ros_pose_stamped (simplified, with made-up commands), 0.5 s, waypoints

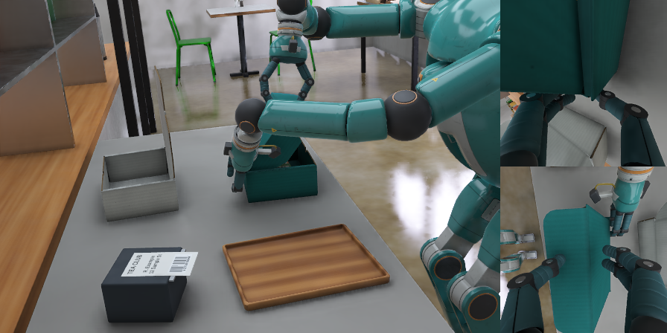R 539 28 217, 17 27 -95, 98 -1 18, 54, tips 0 -36 145, 12 36 146, -12 36 147. L 677 92 52, 18 -57 -80, 12 82 -56, 24, tips 0 21 146, 12 -20 146, -12 -20 147. Base. Camera 731 1331 550, -7 -93 -35, -99 10 -8
right_pose: {position: {x: 0.5387, y: 0.0276, z: 0.2174}, orientation: {x: -0.691, y: -0.704, z: -0.159, w: 0.033}}
right_gripper: {position: 0.0544}
right_thumb: {thumb_x: 0.0000, thumb_y: -0.0358, thumb_z: 0.1455}
right_index: {index_x: 0.0115, index_y: 0.0357, index_z: 0.1464}
right_middle: {middle_x: -0.0115, middle_y: 0.0356, middle_z: 0.1470}
left_pose: {position: {x: 0.6768, y: 0.0920, z: 0.0525}, orientation: {x: 0.031, y: 0.948, z: -0.298, w: 0.103}}
left_gripper: {position: 0.0238}
left_thumb: {thumb_x: 0.0000, thumb_y: 0.0210, thumb_z: 0.1457}
left_index: {index_x: 0.0115, index_y: -0.0200, index_z: 0.1464}
left_middle: {middle_x: -0.0115, middle_y: -0.0200, middle_z: 0.1469}
base: {forward: 0.0000, left: 0.0000, turn_left: 0.000}

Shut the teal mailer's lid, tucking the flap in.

right_pose: {position: {x: 0.5238, y: 0.0270, z: 0.1663}, orientation: {x: -0.691, y: -0.704, z: -0.160, w: 0.032}}
right_gripper: {position: 0.0552}
right_thumb: {thumb_x: 0.0000, thumb_y: -0.0364, thumb_z: 0.1455}
right_index: {index_x: 0.0115, index_y: 0.0364, index_z: 0.1464}
right_middle: {middle_x: -0.0115, middle_y: 0.0359, middle_z: 0.1470}
left_pose: {position: {x: 0.6772, y: 0.0917, z: 0.0520}, orientation: {x: 0.033, y: 0.949, z: -0.297, w: 0.103}}
left_gripper: {position: 0.0239}
left_thumb: {thumb_x: 0.0000, thumb_y: 0.0209, thumb_z: 0.1457}
left_index: {index_x: 0.0115, index_y: -0.0208, index_z: 0.1475}
left_middle: {middle_x: -0.0115, middle_y: -0.0198, middle_z: 0.1470}
base: {forward: 0.0001, left: -0.0002, turn_left: 0.000}
